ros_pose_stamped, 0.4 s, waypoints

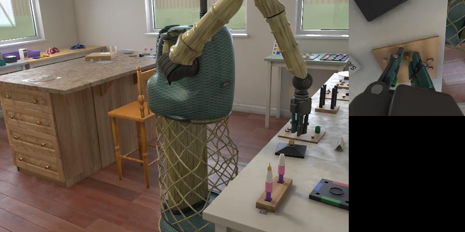R 559 114 41, 0 0 -100, -98 20 0, 24. Base. Camera 1441 -1271 655, -76 57 -32, 62 79 -5
pose: {position: {x: 0.5593, y: 0.1136, z: 0.0412}, orientation: {x: 0.631, y: -0.776, z: -0.002, w: 0.001}}
gripper: {position: 0.0240}
base: {forward: 0.0000, left: 0.0000, turn_left: 0.000}

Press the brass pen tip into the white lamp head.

pose: {position: {x: 0.5588, y: 0.1134, z: 0.0407}, orientation: {x: 0.631, y: -0.776, z: -0.002, w: 0.001}}
gripper: {position: 0.0000}
base: {forward: -0.0001, left: 0.0000, turn_left: 0.000}
